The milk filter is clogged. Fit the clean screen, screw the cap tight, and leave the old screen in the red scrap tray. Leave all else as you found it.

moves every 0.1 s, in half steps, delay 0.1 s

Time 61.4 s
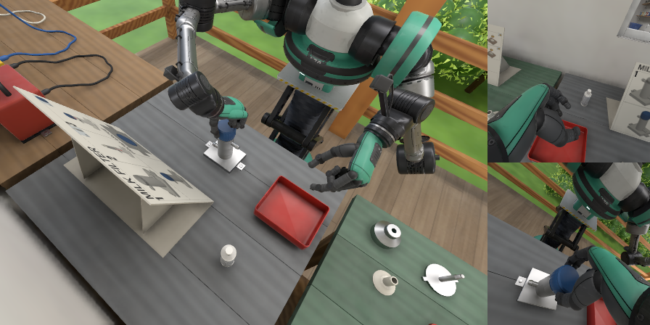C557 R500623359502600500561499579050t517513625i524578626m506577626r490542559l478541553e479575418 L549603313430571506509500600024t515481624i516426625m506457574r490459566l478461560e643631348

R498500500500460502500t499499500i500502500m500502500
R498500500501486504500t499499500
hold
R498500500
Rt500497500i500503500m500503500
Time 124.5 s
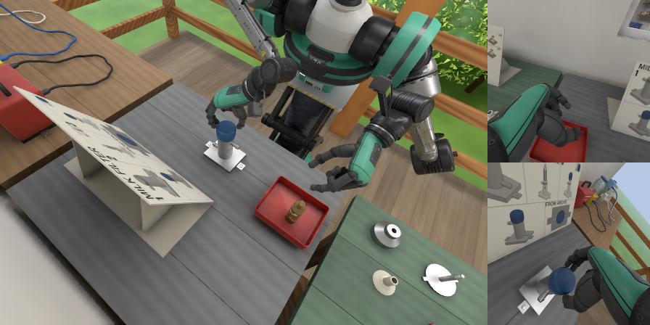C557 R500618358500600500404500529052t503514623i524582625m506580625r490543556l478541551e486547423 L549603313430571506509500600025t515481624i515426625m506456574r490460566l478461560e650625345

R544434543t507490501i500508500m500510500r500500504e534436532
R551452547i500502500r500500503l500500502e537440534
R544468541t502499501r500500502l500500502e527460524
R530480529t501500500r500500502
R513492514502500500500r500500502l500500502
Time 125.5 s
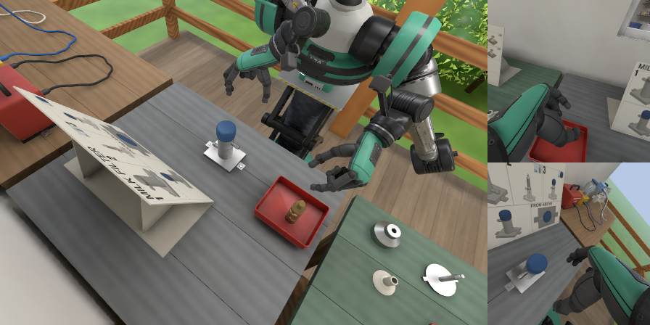C557 R513602370500600500404500529080t514499624i524594625m506595625r490541566l479539560e494532432 L549603313430571506509500600025t515481624i515426625m506456574r490460566l478461560e650625345

hold
hold
hold
hold
hold
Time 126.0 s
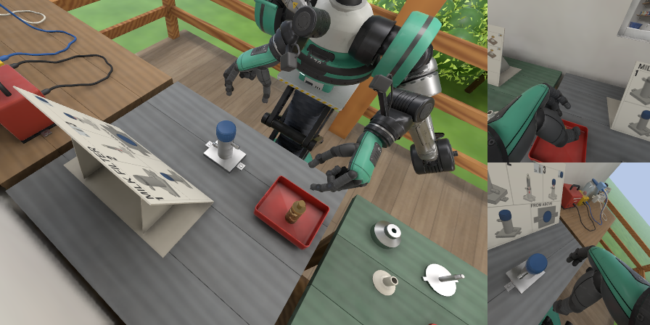C557 R513602370500600500404500529080t514499624i524594625m506595625r490541566l479539560e494532432 L549603313430571506509500600025t515481624i515426625m506456574r490460566l478461560e650625345

hold
hold
hold
hold
hold
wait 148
done
